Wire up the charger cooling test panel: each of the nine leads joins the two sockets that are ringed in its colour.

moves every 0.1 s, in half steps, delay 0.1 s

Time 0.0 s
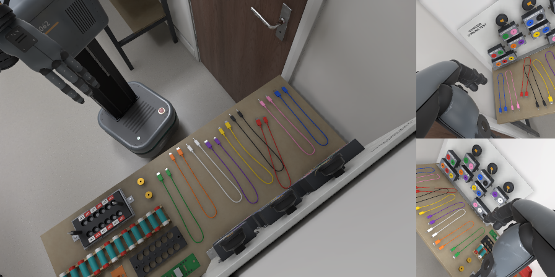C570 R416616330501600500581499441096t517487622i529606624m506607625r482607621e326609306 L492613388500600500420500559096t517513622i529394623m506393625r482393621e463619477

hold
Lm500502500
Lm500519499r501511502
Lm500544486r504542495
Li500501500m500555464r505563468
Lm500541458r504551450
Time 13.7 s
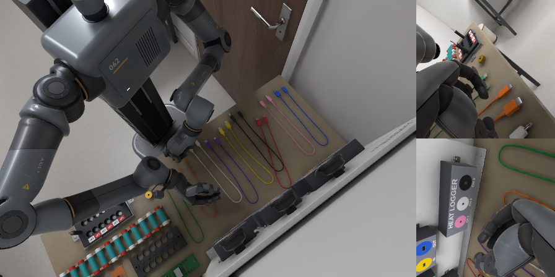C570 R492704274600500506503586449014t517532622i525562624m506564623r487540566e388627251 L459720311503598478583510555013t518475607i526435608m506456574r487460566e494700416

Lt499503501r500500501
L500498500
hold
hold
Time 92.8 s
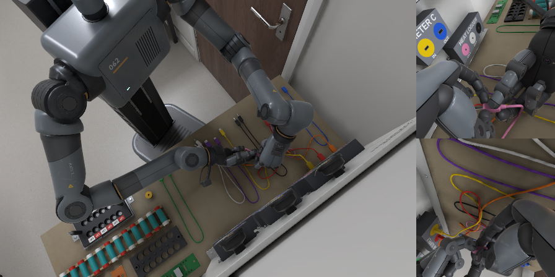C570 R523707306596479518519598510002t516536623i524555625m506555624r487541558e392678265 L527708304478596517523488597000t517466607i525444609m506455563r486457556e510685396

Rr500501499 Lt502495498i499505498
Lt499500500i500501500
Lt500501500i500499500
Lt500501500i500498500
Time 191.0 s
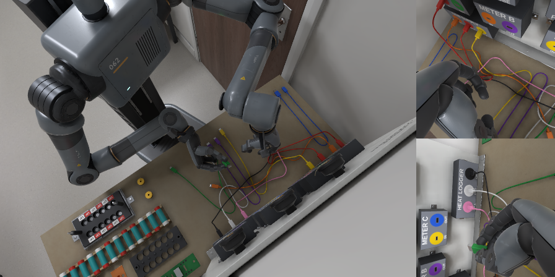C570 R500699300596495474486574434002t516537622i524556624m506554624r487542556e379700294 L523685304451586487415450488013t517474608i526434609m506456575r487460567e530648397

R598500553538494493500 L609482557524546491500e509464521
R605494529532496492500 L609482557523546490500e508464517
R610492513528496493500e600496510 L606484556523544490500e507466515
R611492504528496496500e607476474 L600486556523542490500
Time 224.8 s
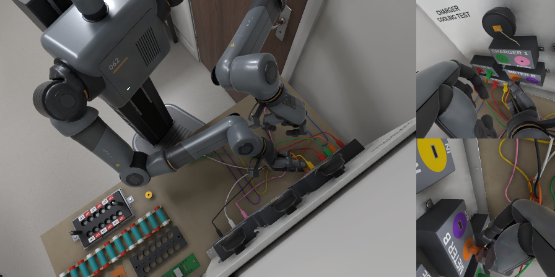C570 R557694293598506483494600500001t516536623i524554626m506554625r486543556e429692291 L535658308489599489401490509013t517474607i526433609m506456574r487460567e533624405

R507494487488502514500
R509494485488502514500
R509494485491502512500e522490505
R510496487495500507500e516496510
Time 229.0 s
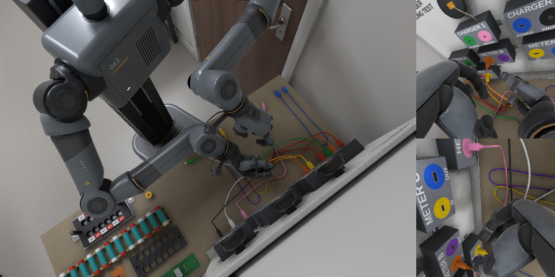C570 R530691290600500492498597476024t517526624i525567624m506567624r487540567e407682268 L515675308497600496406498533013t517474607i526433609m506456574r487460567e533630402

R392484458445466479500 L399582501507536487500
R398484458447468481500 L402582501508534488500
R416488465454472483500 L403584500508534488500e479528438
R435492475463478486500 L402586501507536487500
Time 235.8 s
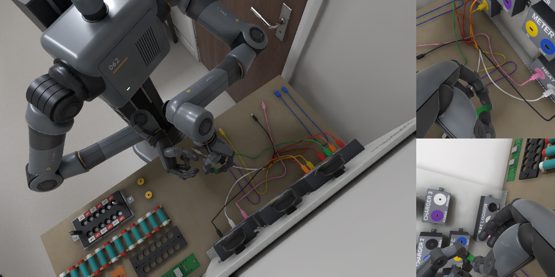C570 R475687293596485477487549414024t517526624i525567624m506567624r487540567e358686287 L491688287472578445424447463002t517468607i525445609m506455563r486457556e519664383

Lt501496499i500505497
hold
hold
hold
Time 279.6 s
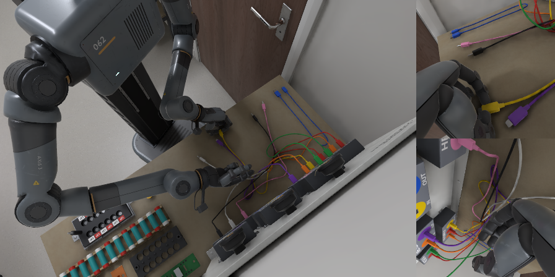C570 R517696291591479536522598501024t517527624i525567625m506567624r487540567e385653263 L495730336514594469415495448001t517467607i525444609m506456564r487459558e464688427

L512450486505518503500r500499499
L525452473513538507500r500499499
L533458458521558514500
R496502498502498499500 L539464449525570519500e579484468
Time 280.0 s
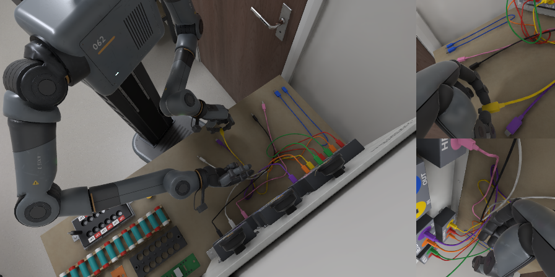C570 R517696291591479536522598501024t517527624i525567625m506567624r487540567e385653263 L497720333507596472408495461002t517468607i525444609m506455563r486457557e470688425

R485502497503492495500 L541466445526576517500t501495499e586478460
R465504495507484489500 L541466445525576516500t502494498i500506496e582474455
R443504492510474484500 L536466446522576515500t502493498i500507496e577468452
R434506488512472483500 L530466448517576512500t502492497i499508495
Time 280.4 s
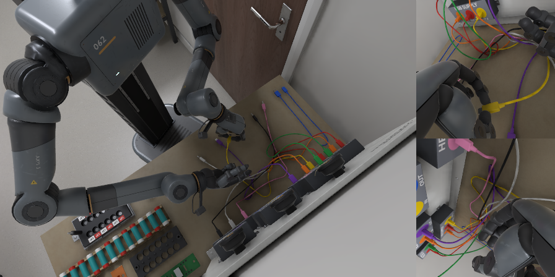C570 R514696291588475541526597505024t517527624i525567625m506567624r487540567e382654263 L505712322485599494402485512002t517468607i525444609m506455563r486457556e487683416

R444504491512476486500 L524466453511578507500t502491497i499509495
R462502494507482489500e490490497 L518466458505578503500t502490496i499510494
R483500498 L514466463501576502500
L513468464497574500500
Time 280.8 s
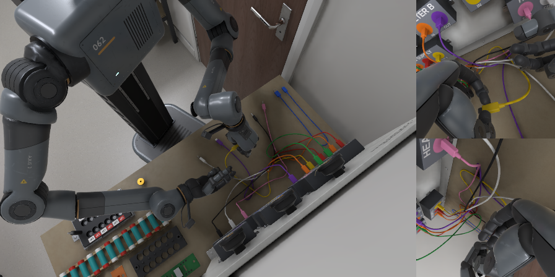C570 R501697289576463553533593517024t517527624i525567625m506567624r487540567e376652264 L510705312482597515425477562002t517467607i525444609m506455563r486457556e501675409

L513468464496574501500
L513468464496574501500
L511468466496570501500
L509474473497556500500
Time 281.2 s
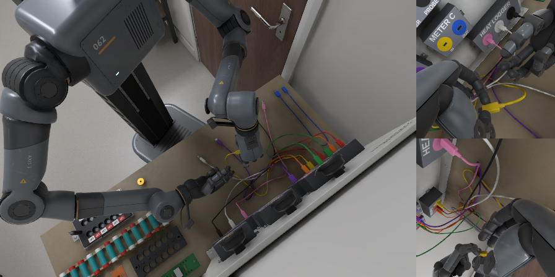C570 R501697289575462554534592518024t517527624i525567625m506567624r487540567e376652264 L513698304493598520470479593002t517467607i525444609m506455563r486457556e510667405

L506482482498538501500
L504492492498520501500
L500496497498508501500t502492497i499509494
Lt502496499i499506497
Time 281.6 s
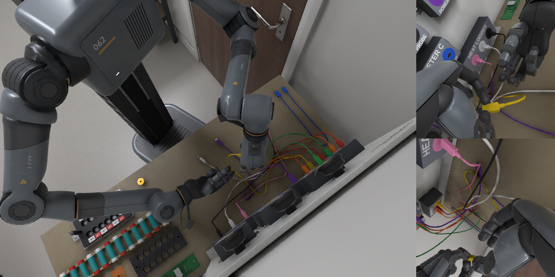C570 R501697289575462554534592518024t517527624i525567625m506567624r487540567e376652264 L515693300499598520500480598002t517467607i525444609m506455563r486457556e514662401

Lt502497499i499505497
hold
R502500503
R507498509
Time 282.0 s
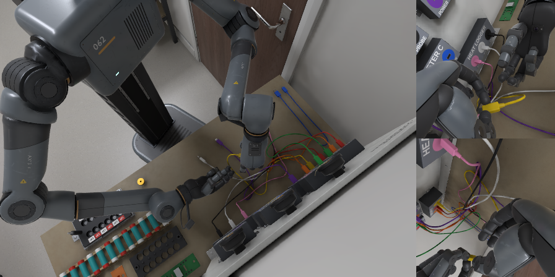C570 R501697289575462554534592518024t517527624i525567625m506567624r487540567e376652264 L515693300499598520501480598002t517468607i525444609m506455563r486457556e514662401

R515496519500500497500
R525496529500502497500
R530494532500504497500
R532492534
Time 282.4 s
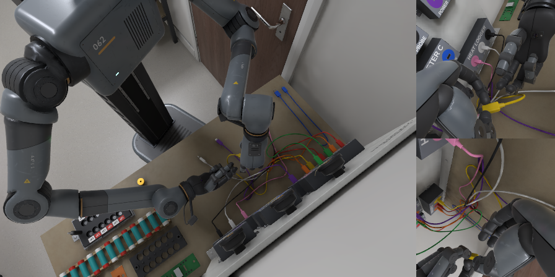C570 R504697293575461553535592518024t517527624i525567625m506567624r487540567e377654265 L515693300499598520501480598002t517468607i525444609m506455563r486457556e514662401

R526490530499502498500
R521490524
R515492516
R507494509
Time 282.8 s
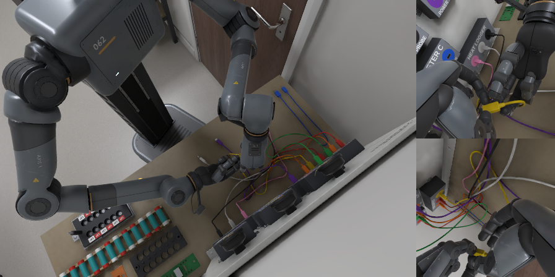C570 R510695299576460552537592517024t517527624i525567625m506567624r487540567e381658267 L515693300499598520501480598002t517468607i525444609m506455563r486457556e514662401

hold
R501500502
hold
hold
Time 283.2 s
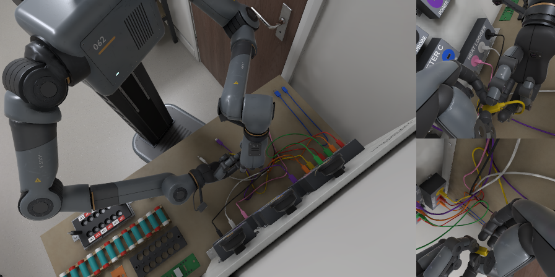C570 R511694301576460552537592517024t517527624i525567625m506567624r487540567e382658266 L515693300498598520501480598002t517468607i525444609m506455563r486457556e514662401

hold
Rt500505500i500496500m500496500
R499498498
Ri500495500m500496500
Rt500504500i500495500m500496500
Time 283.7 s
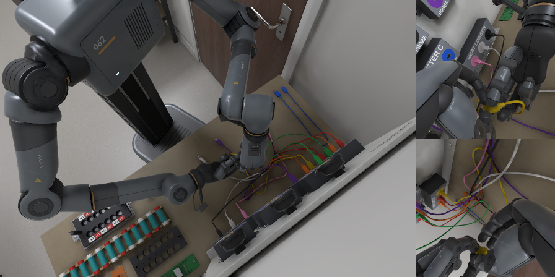C570 R511694300576460552537592517016t517531624i525564625m506564624r487540567e382658266 L515693300498598520501480598002t517468607i525444609m506455563r486457556e514662401

Rt500504500i500495500m500496500
Rt500504500i500495500m500496500
Rt500504500i500495500m500495500
Rt500502500i500495500m500496500
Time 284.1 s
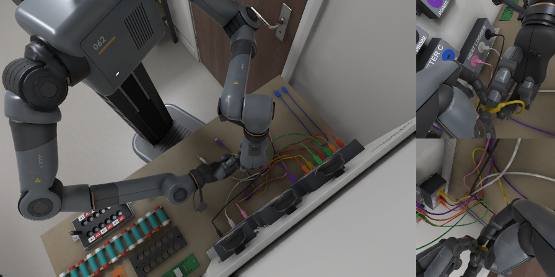C570 R511694300576460552537592517007t517534624i524558625m506559624r487540567e382658266 L515693300498598520501480598002t517468607i525444609m506455563r486457556e514662401

Rt500499500i500500499m500495500
Ri500500499m500495500
Rt501509498i500494499m500497499
Rt503525491i499486496m500491495r500500498
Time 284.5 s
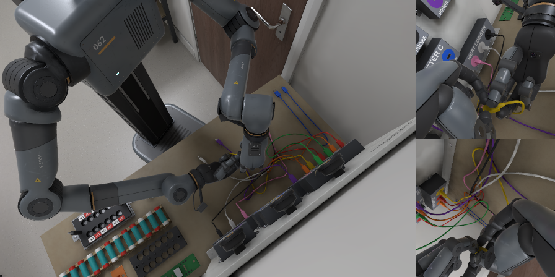C570 R511694300576460552536592517006t517533624i524557624m506554625r487540567e382658266 L515693300498598520501480598002t517468607i525444609m506455563r486457556e514662401

Rt505538481i498479491m500485490r500500497
Rt506542476i498476488m500481488
Rr500500497
Rr500500497
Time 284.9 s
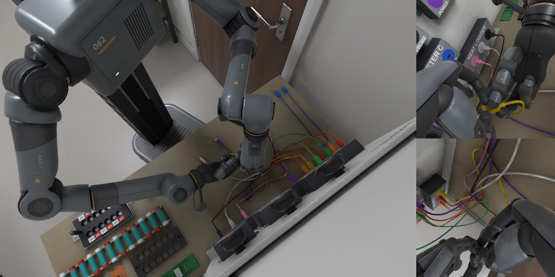C570 R511694300576460552536592517001t516537623i524555625m506554624r487540564e382658266 L515693300499598520501480598002t518468607i525444609m506455563r486457556e514662401

R498498501r500500497
Ri498476488r500500497
Lt502495499
Rm500480488r500501497 Lt502494498i500506496
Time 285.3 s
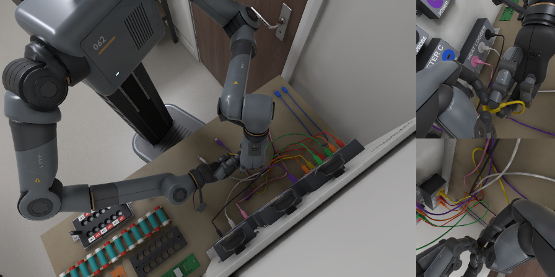C570 R511694300576461552536592517001t516537623i524555625m506555624r487540560e382658266 L515693300499598520501480598002t518468607i525444609m506455563r486457556e514662401

Lt501493498i499507496
Lt501492497
Rt507541477r500501499 Lt501490496i499508495
Lt501495498i500504497
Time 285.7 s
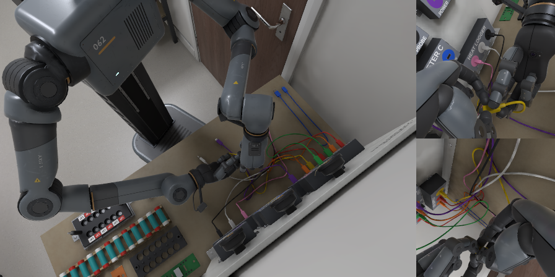C570 R511694300576461552536592517001t516537623i524555625m506555624r487541558e382658266 L515693300499598520501480598002t518468607i525445609m506455563r486457556e514662401

Lt501500500i500501500
Lt500501500i500499500
Lt500502500i500498500
Lt500502500i500497500
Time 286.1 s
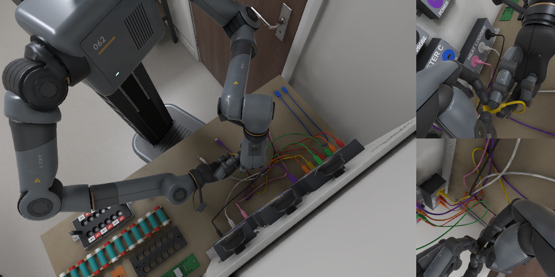C570 R511694300576460552536592517001t516537623i524555625m506555624r487542557e382658266 L515693300499598520501480598004t518470607i525444609m506455563r486457556e514662401

Lt500503500i500497500
Lt500508501i501491500m500501504r500501504
Lt500506500m500502507r500503506
L498500501t500502500m500501508r500503507
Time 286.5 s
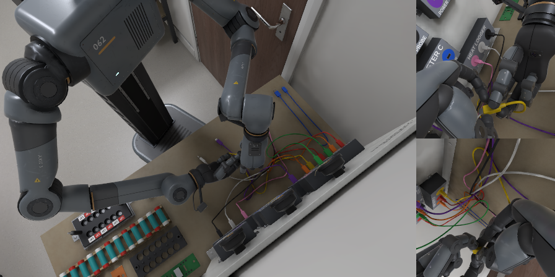C570 R511694301575460552537592517001t516537623i524555625m506555624r487542557e382658266 L515693300499598520501480598013t518476607i525437609m506456565r487458558e514662401

Lt500497500m500500507r500501505
L500498500m500500505r500500504
L500496500m500500503r500500503
L500486497r500500502
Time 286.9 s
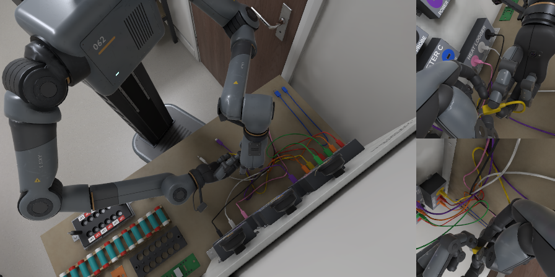C570 R511694300576460552537592517001t516537623i524555625m506555624r487542557e382658266 L515693300499598520501480598013t518474607i526434609m506457574r487460565e514662401

L501468494
L501462492
L501466492m500500501
L499480496
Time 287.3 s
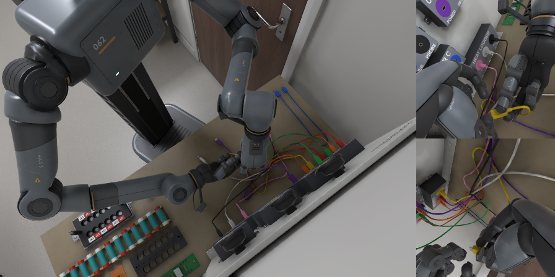C570 R511694300576460552537592517001t516537623i524555625m506555624r487542557e382658266 L515687298499598520501480598012t518474607i526434609m506457574r487460566e515660399

L499490498
hold
hold
hold
R505500491499510506500 L505496509498488501500t500495500i500505500
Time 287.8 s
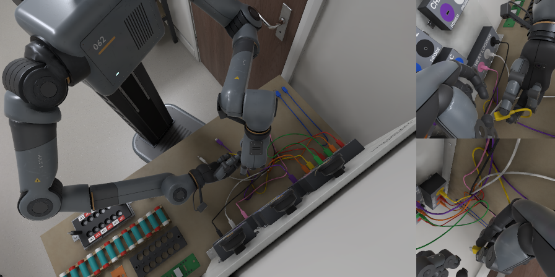C570 R511694300576460552537592517001t516537623i524555625m506555624r487542557e382658266 L515685298498598520501480598012t518474607i526434609m506457575r487460566e516659398

R512500480498522514500 L509494518497472502500
R522500470496538524500 L516488530492452506500
R531500458494554531500 L522484544490434510500t500502500i500501500
R534496450495562535500e523504497 L525482551489422512500t500500499i500502499m500500499r500500499
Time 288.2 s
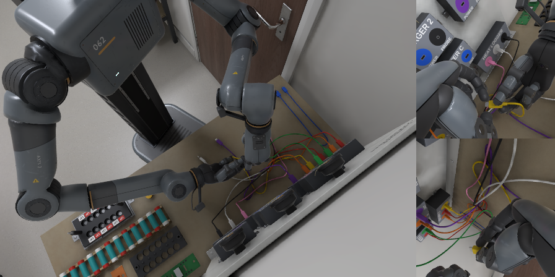C570 R514694296587469539529595510001t516537623i524555625m506555624r487542557e381658266 L517684301492598516481483597006t518469608i525438609m506457575r487460566e515662403

R533492448496566537500 L525482554489418512500t500501500i500501500m500499500r500500501
R530492451495560535500 L524482553489418512500i500501500r500500501
R527494453495550529500 L527484553489418511500t500495498i500505498m500500498r500500498
R525496460498534520500 L533490555487422510500t500499500i500501500m500501500r500500499
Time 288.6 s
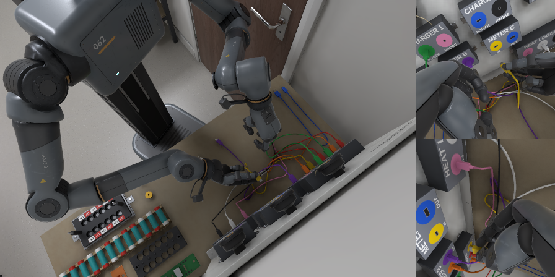C570 R522694283600494497506600498001t516537623i524555625m506555624r487542557e389658265 L522680313478598497431487571006t518470607i525439608m506456575r487460567e509670413

R521496468499520511500 L543498558483426508500t499499501i500498501r500500501
R514498482 L561514561475434504500m500500501r500500501e458526559
R505500493 L580530562469444499500
R502498499 L589538564468450495500
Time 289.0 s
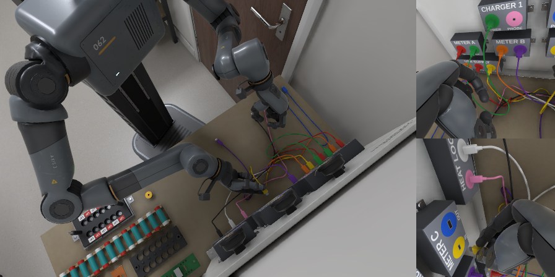C570 R526694276598504480495600497001t516537623i524555625m506555624r487542557e397658265 L532679324480594471404487526004t517469608i525439609m506457575r487460567e500676422

L591542563467454493500
L595546562465454492500
L596546560465454492500
L591546553465454492500e446518509
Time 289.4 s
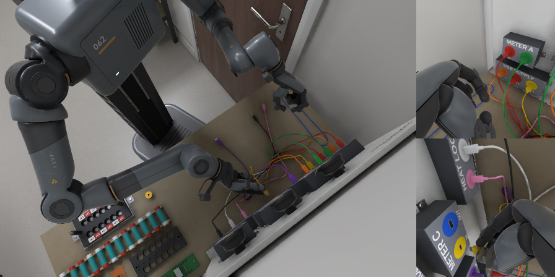C570 R526693276598504480495600497001t516537623i524555625m506555624r487542557e397658265 L553688337499583444401493492004t517468608i525439609m506456575r487460566e487681435

L585548540467456493500e457518488
L572548507473464498500
L554546472478472502500
L543546445482476504500
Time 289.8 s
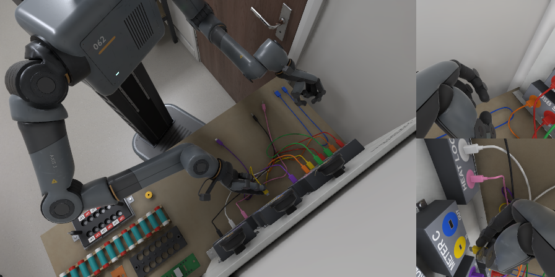C570 R526693276598504480495600496001t516537623i524555625m506555624r487542557e397658265 L572697345521568430407491464004t517468608i525439609m506456575r487460566e478684433

L537546430484480505500e512506419
L534542430484482505500e529496436
L530538438485482504500e532490447
L521528455490488503500e525490460
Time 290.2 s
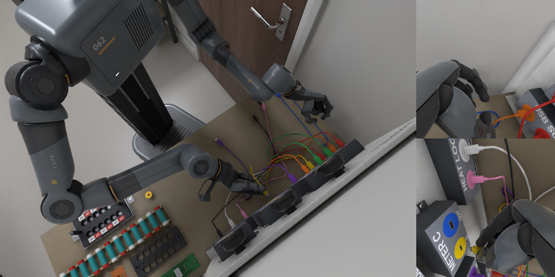C570 R526694275598504480495600497001t516537623i524555625m506555624r487542557e397658265 L581706332530559425415482451005t517468608i525439609m506456575r487460566e481686418

L512518470492494503500e517492474
L506508485497496502500e511496488
hold
L500498500
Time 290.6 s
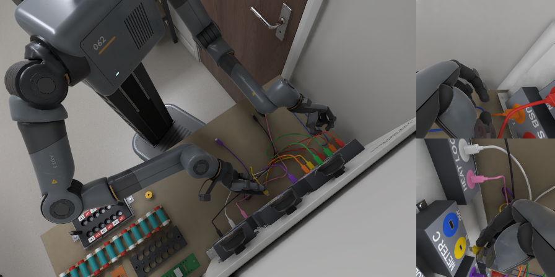C570 R526694276598504480495600497001t516537623i524555625m506555624r487542557e397658265 L584711325534556424419477447005t517468608i525439609m506456575r487460566e485684412

hold
R500500500 Lt501497500i500503500
R502500496502500499500 L502504493500496500500t501497499i500502499
R505502493502500496500 L506510485498492501500t501494498i500505498m500500498r500500498e512494486
R507502489501500494500 L510518477495488504500t500499499i500501499m500499500r500500501e522488483
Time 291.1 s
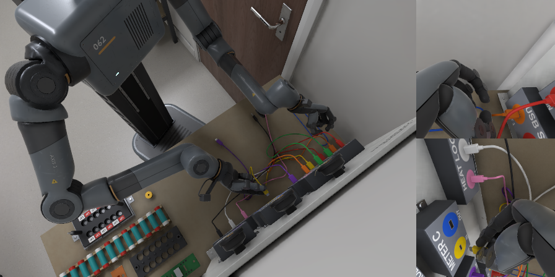C570 R526693275598504480496600497001t516537623i524555625m506555624r487542557e397658265 L585711325535556425419477446002t517466608i525440609m506456575r487460566e485684411

R508500488501500494500 L513524472495486504500t500496498i500504498m500500498r500500499e527486476
R508500488 L513522472497488502500t499502501i500499501m500500501r500500501e527484473
R508500488 L513518477497490502500t500499500i500502500m500501500r500500499e520486474
R507498489497500502500 L509514483t500502501i500498502m500500501r500500501
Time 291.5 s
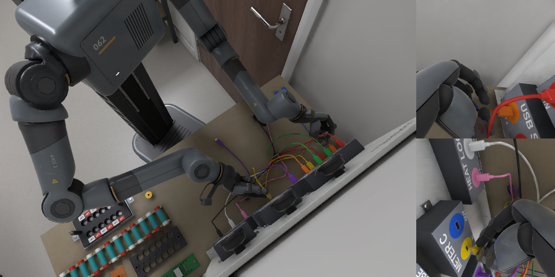C570 R528694273598500480499600498001t516537623i524555625m506555624r487542557e397659265 L587715319540554426425473440000t518463606i525444607m506456574r487460566e491681406

R505496491493500508500 L506510485m500500501
R506494488488500514500 L505506491
R507494487486500518500
R507494487490502516500 L502504496
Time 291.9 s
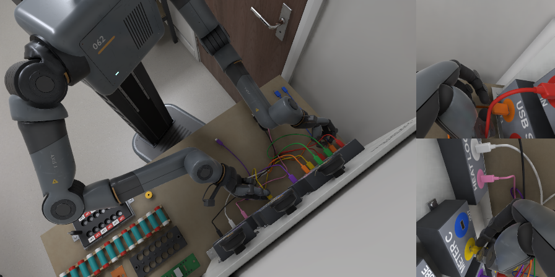C570 R529693272598505480493600493001t515538623i524555625m506555624r487542557e400657263 L589718316541554427427472438000t518465607i525442609m506456575r487460567e493679402

R507494487492502509500
hold
R508496488498502501500
hold
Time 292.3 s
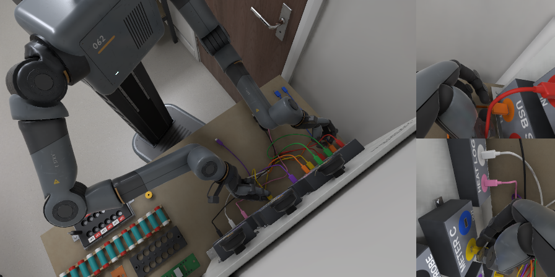C570 R529693272597512480486598488001t515538623i524555625m506555624r487542557e403654262 L589718316541554427427472438000t518465607i525442609m506456575r487460567e493679402

hold
hold
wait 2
L503504495
hold
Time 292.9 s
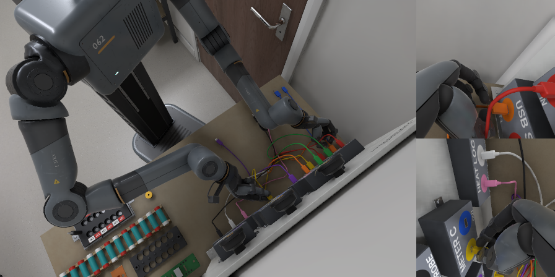C570 R529693272597512480485598488001t515538623i524555625m506555624r487542557e403654262 L589718316541554427427472438000t518465607i525442609m506456575r487460567e493679402

hold
hold
R512496483504500492500t510544473i498473487m500478486r500501499 L504502492
R515496478509500485500t511547470i498471485m500476485 L507504487
R518494471507502487500t510547469 L508502484
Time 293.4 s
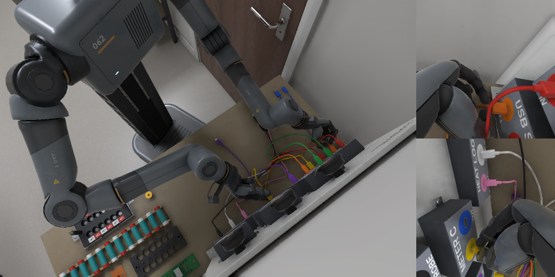C570 R529693272597511480487599490001t515538623i524555625m506555624r486542557e403654262 L589718315541554427427472438000t518465607i525442609m506456575r487460567e493679401

R522494470503502490500m500476484 L508500481
R514496482501502494500t510547468 L508500478500500500500
R508498491 L508500478t500501501
R504500499m500475484 L507500477i500499502
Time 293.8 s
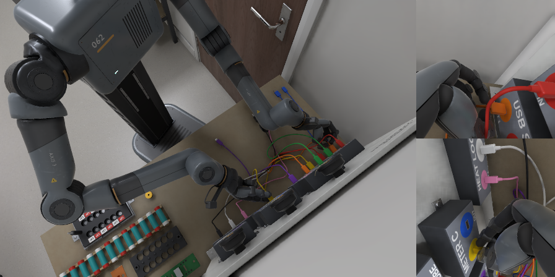C570 R529693271598506481493600494001t514538623i524556626m506555625r486543556e401655263 L590718315542554427427472437000t517465607i525443607m506456575r487460567e494678400

R499502506 Li500498503
R498502507 Li500498504
L505496478t501500501i500497503
Lt501496499i500501501m500500498r500500498
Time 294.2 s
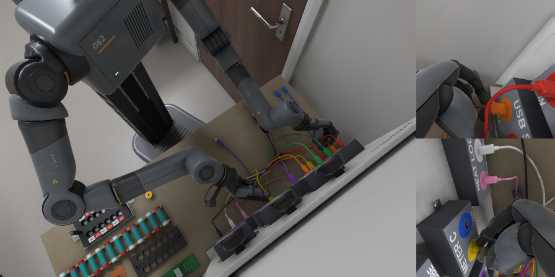C570 R529693271598505479493600493001t515539623i524556626m506555625r486543556e400656263 L590719314542554427428472437000t517465607i525444606m506456575r487460567e493678400

Lt502492497i500505499m500500497r500500497
R499500506t507538479i498477489m500480488 Lt502490496i499507498
Rt502514495i499492497m500493497 L505494483t502496499i500502501r500500499
Rt500499500i500501500m500501500 L501494489t501505501i501494503m500500502r500500502
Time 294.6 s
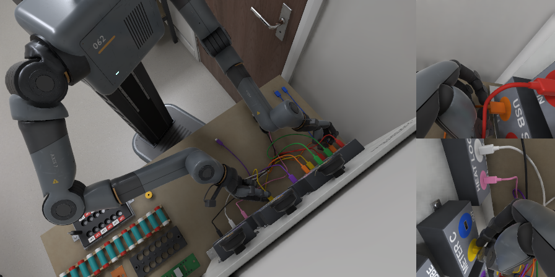C570 R529693271598505479494600493001t515538623i524556626m506555625r486543556e400656263 L590719314542554427428472437000t517463606i525446604m506456572r487460564e493678399

R500502503500500500500t499499500i500501500 L497492502t501510502i501489504m500500503
R498502501t499499499i500501499m500502499 L491490515t500511503i501488505r500500502
R493500501t499499499i500501499 L488484530t500508501i501489503m500500502
R487500503t500496500i501506500m500505500r500499502 L484478544t500503500i500497501
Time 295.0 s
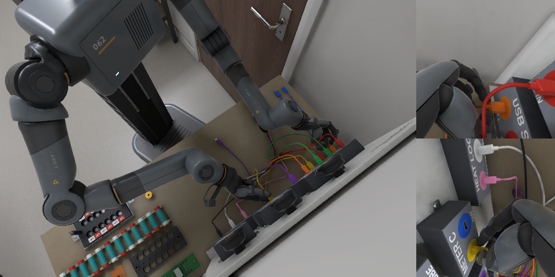C570 R529693271598505479494600494006t515535623i524558626m506557625r486543556e400656263 L589717315541554427427472438008t517471607i525436608m506456575r487460566e492680402

R468498508498500501500t501490500i501510500m500510500r500499505e473504501 L484468557e482516555
R450496511t502491501m500508500r500499505 L483462559e483514559
R439494513t502495501r500499505 L485466548e485508545
R439494513i500501500r500499505 L489478532e490504529
